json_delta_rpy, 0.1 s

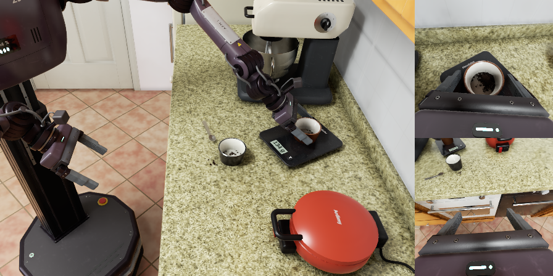R 393 -22 129, 53 47 -70, 67 -74 0, 104. L 686 540 52, 70 36 -61, 46 -89 0, 104. Camera 962 -299 762, -46 57 -68, 77 64 2

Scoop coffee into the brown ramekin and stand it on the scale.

{"left": {"position": {"x": -0.3, "y": -0.1, "z": 0.6}}}
